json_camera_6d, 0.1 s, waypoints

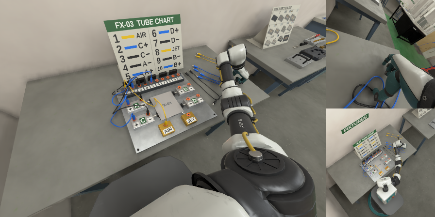R 467 -176 726, -7 54 84, 99 11 2, 53, tips 13 1 116, 15 94 117, 6 43 74, -10 41 65, -21 39 59. Base. Head -27 48. Camera 486, 7 -54 -84
{"arm": {"position": [0.467, -0.176, 0.726], "rotation": [0.081, -0.832, 0.548, 0.994, 0.109, 0.018], "gripper": 0.053, "thumb": [0.013, 0.001, 0.116], "index": [0.015, 0.094, 0.117], "middle": [0.006, 0.043, 0.074], "ring": [-0.010, 0.041, 0.065], "little": [-0.021, 0.039, 0.059]}, "base": [0.000, 0.000, 0.000], "head": [-0.469, 0.838]}

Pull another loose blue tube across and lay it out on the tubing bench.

{"arm": {"position": [0.468, -0.181, 0.718], "rotation": [0.080, -0.836, 0.543, 0.994, 0.107, 0.019], "gripper": 0.044, "thumb": [0.014, 0.007, 0.117], "index": [0.015, 0.085, 0.118], "middle": [0.006, 0.044, 0.073], "ring": [-0.010, 0.040, 0.065], "little": [-0.021, 0.039, 0.059]}, "base": [0.000, -0.001, -0.001], "head": [-0.465, 0.838]}
